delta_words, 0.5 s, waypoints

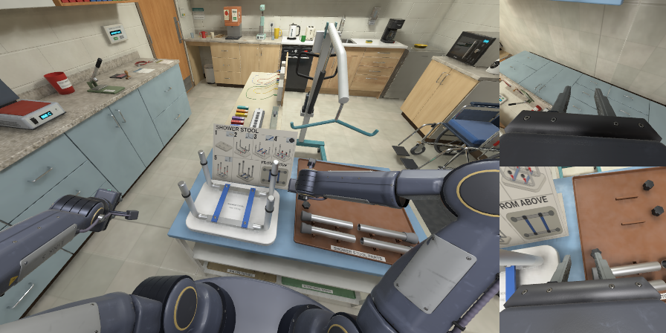R 216 577 428, 19 84 50, 96 -5 -29, 45. L -456 507 305, -37 77 52, -23 47 -85, 45. Base. Camera 727, 0 71 70, 100 0 0

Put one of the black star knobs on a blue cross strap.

R right 51 down 97 away 5 tipaway 3 ccw 2 tipleft 2 L right 0 tipaway 0 B500500500
